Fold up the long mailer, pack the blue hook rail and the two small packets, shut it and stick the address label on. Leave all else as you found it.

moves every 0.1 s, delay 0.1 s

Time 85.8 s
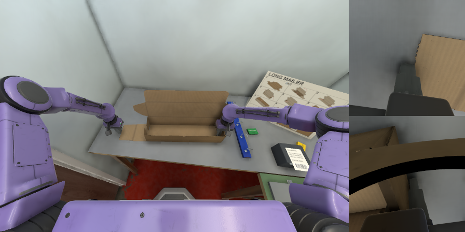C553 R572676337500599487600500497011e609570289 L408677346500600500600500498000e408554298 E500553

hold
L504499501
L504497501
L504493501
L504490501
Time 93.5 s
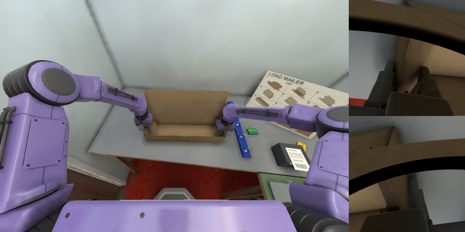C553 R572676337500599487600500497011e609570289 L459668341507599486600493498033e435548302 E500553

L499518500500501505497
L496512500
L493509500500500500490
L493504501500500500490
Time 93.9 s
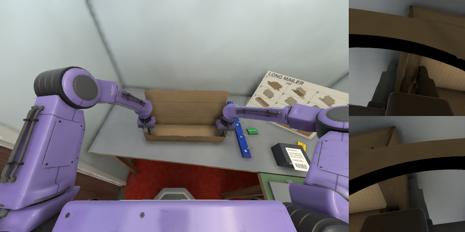C553 R572676337500599487600500497011e609570289 L457673340499599486600500497024e438551303 E500553

L496502501500500500490
L498500501500500500495
L499500501500500501500
L497502501500500504500
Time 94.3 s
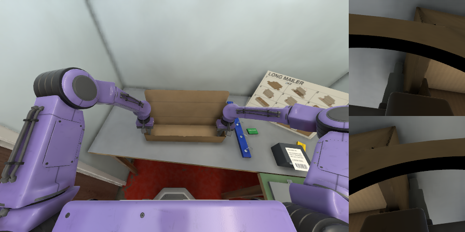C553 R572676337500599487600500497011e609570289 L456674340500599486600500497016e437551303 E500553

L494504501500501508500
L491505501500501511500
L490504501500502513500
L492503501500501510500
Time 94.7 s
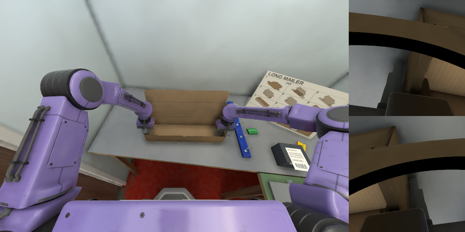C553 R572676337500599487600500497011e608570289 L454675340491599486600509496017e444552303 E500553

L494504501500501507500
L495507500
L495510500500500502496
L495513500
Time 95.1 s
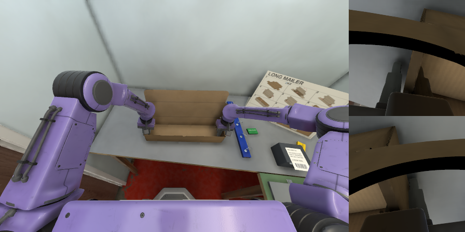C553 R572676338499599487600500496011e608570289 L453675341485598487599515495019e447552303 E500553

L495514500499500502500
hold
hold
hold
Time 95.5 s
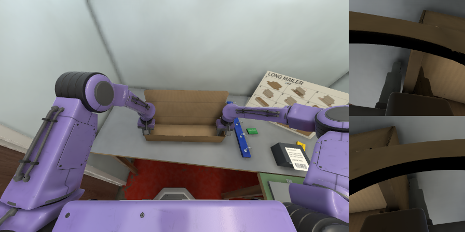C553 R572676338499599487600500496011e608570290 L453676342484598489599515495020e447553304 E500553

L495511499
hold
hold
hold
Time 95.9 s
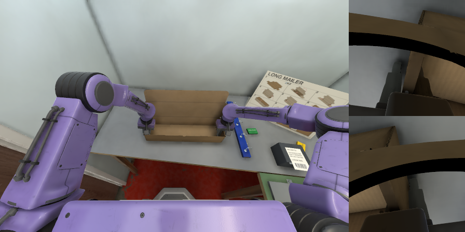C553 R572676338499599487600500496011e608570290 L453676342485598489599515495019e447553304 E500553

hold
hold
R500501500498500500518 L502504499497498493515
R500498501498499500500 L508498499497497485510
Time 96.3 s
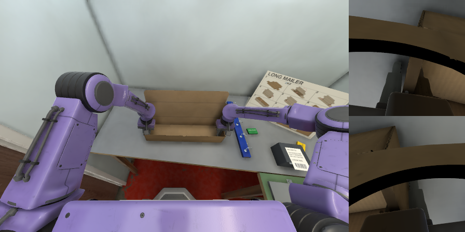C553 R572676338499599487600500497012e608570290 L453676342486598489599514495019e446552304 E500553

R500495501 L509495499497497485500
R500491502 L505491499
R500480500 L503480499
R501467499 L502466499
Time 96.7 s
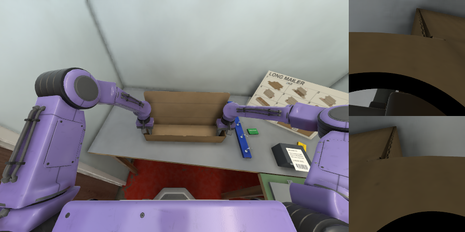C553 R572673337500599485600500497029e609568287 L456673340499599486600500497028e438550302 E500553

R501454499e509479486 L501453499
R499448499e509478484 L500448499
R499448500e508481485 L499449500
R499455500 L500455500
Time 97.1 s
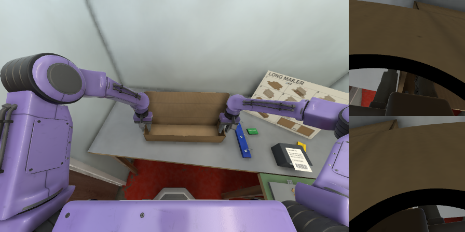C553 R572654337499599486600500497029e612561283 L456654340499599486600500498028e436538296 E500553

R500470500 L500470500
hold
hold
hold
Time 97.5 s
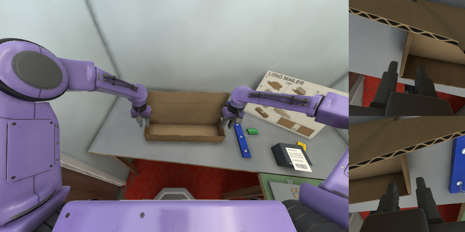C553 R572648337499599486600500497029e613558281 L456648340499599486600501498028e435534293 E500553

hold
hold
R501500499
hold
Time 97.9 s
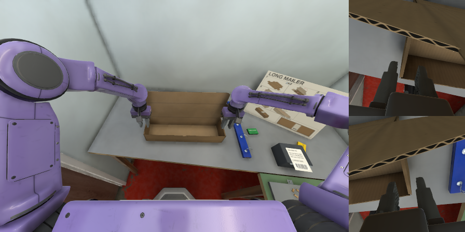C553 R572648337500599485600500497029e613558281 L456648340499599486600501498028e435534293 E500553

L500500500
hold
R500500499
hold
hold
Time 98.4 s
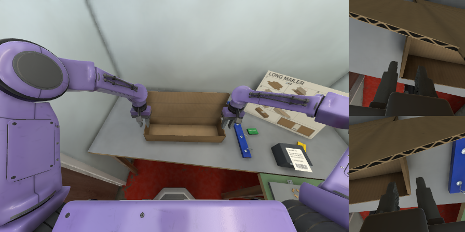C553 R572648337500599485600500497029e613558280 L456648340499599486600501498028e435534293 E500553

R519504494503501500540 L491493486502500499500
R540508490506502500540 L482486473503500499500
R561512488509503500539e537520454 L473478458505500499500e478464463
R568514494511503499500e534526453 L471475451506501500500e477463456
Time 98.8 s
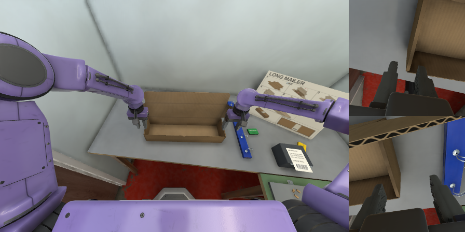C553 R583650334499600491600500496076e620560271 L451645333500599489600500498028e431527286 E500553

R567518511509502499500 L469475448506501500500
R559520529507501499500 L468477450506501500500
R541518540 L472482458506500500500
R523513539 L478488468505500500500
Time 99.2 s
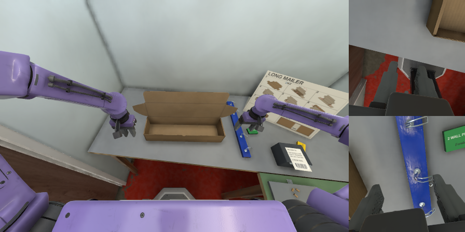C553 R604657341499600500600501494076e624567268 L440636316501600498600499497028e423515269 E500553

R508507527 L487493481
hold
hold
L500500499
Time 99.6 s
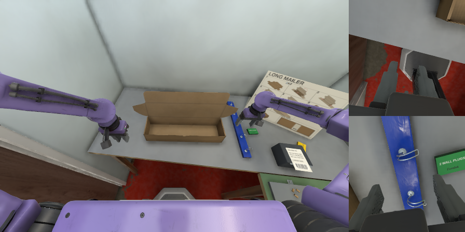C553 R606659347500600500600500494076e621567273 L438634311501600500600499497028e422513263 E500553

hold
R500502500
R500513500
R500527499
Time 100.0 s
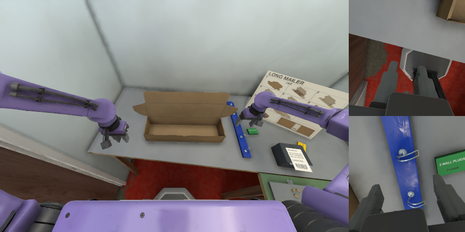C553 R606660348500600501600500494076e620567274 L438634311500600500600500497028e422513263 E500553

R499540499
R500544500500501500500e493518514
R500537500
R500525500
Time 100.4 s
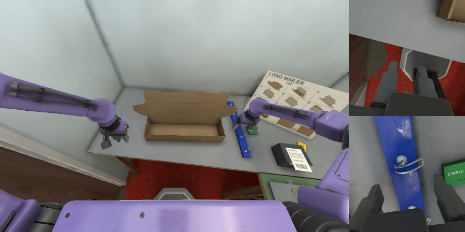C553 R606674347500600500600500493076e618572278 L437634311500600500600500497028e422513262 E500553

R499512500
hold
hold
R500500500
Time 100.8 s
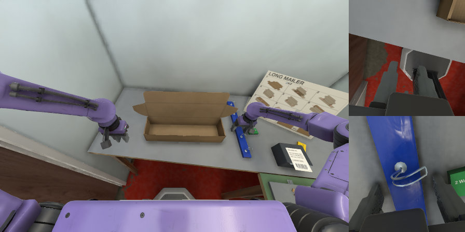C553 R606677347500600500600500493076e617573279 L437634311500600500600500497028e422513263 E500553

R500500500500500500460
R500500500500500500460
R500500500500500500466
hold
R500499500
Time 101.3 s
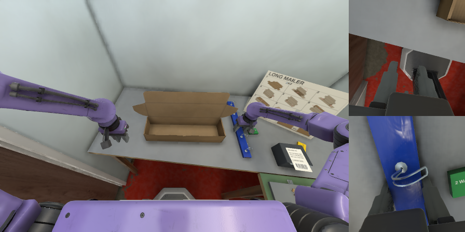C553 R606677347500600500600500493044e617573279 L437634311500600500600500497028e422513262 E500553

R500496500
R500490500
R500480500
R500471500
R500463500
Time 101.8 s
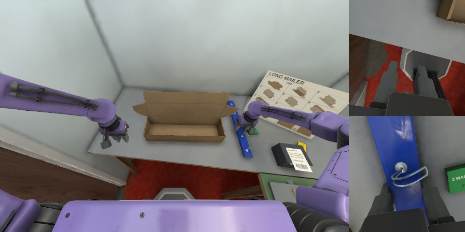C553 R606670347500600500600500493044e618571277 L437634311500600500600500497028e422513262 E500553

R499462500e507487487
R500472500e505493492
hold
hold
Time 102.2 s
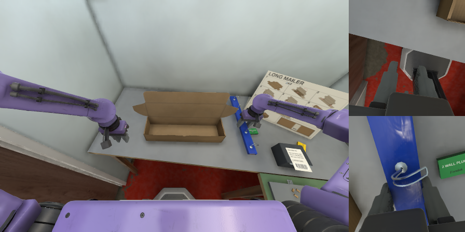C553 R606662347500600500600500493044e620568274 L437635311500600500600500497028e422513263 E500553

hold
hold
R500478497
R501457494
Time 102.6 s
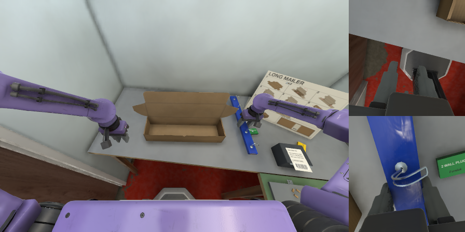C553 R606661347500600500600500493044e620567274 L437635311500600500600500497028e422513262 E500553

R501436492e511484475
R500430490e510485474
R497426489e509486474
R493426488500499499500e506485478
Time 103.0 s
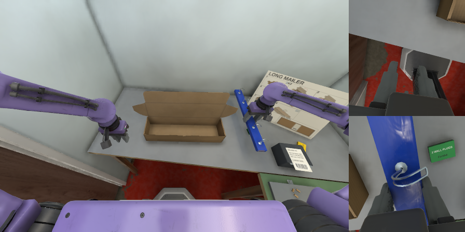C553 R606638344500600500600500493044e624562265 L437634311500600500600500497028e422513263 E500553

R489426487500495499500e504485481
R485427486500489499500
R480428484500481500500
R474430482500475500500
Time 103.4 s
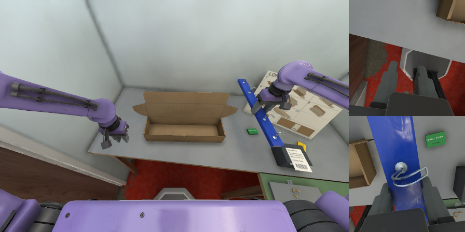C553 R602614339500600501600500504044e625557258 L437635311500600500600500497028e422513263 E500553

R467434481500469500500
R460439481500465500500e492480498
R453448481500461500500e490480502
R448457481500460500500e489481505
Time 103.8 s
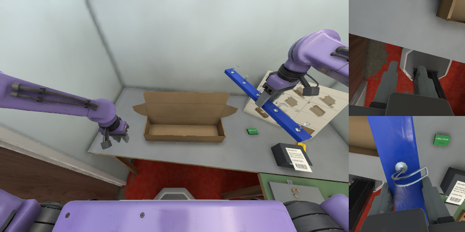C553 R589592333500600500590500543044e623550257 L437635311500600500600500497028e422513263 E500553

R444470482500459500500e487481509
R441481484500459500500e486484513
R439494487500459500500e485488518
R438504490500459500500
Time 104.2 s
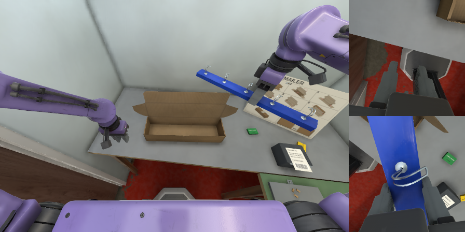C553 R570584328501600500559499581044e618544261 L437634311500600500600500497028e422513263 E500553

R438517493500459501500
R438528495500460501500
R441540499500467501500
R445548503500476501500e478508538
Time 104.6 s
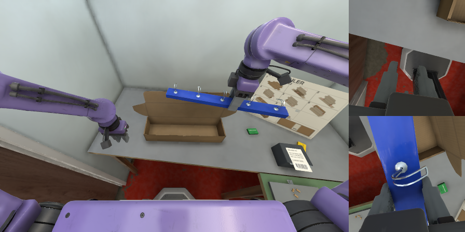C553 R549593326501600500516500599044e612542271 L437634311500600500600500497028e422513262 E500553

R451555507500486501500e477513539
R456559510e476517539
R462563513e475519537
R467565515e475523535
